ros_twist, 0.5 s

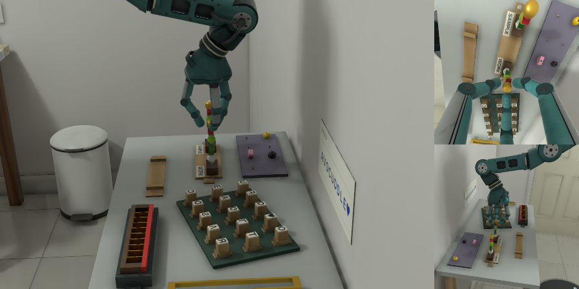R 517 76 126, 0 0 -100, 98 -19 0, 25, tips 0 -21 153, 18 10 153, -18 11 152. Base. Camera 595 -1143 601, -5 92 -40, 100 4 -3

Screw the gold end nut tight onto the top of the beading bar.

twist: {linear: {x: -0.002, y: 0.001, z: 0.001}, angular: {x: 0.00, y: 0.00, z: 0.08}}
gripper: {position: 0.025}
thumb: {thumb_x: 0.000, thumb_y: 0.000, thumb_z: 0.000}
index: {index_x: 0.000, index_y: 0.000, index_z: 0.000}
middle: {middle_x: 0.000, middle_y: 0.000, middle_z: 0.000}
cmd_vel: {linear: {x: 0.000, y: 0.000}, angular: {z: 0.000}}
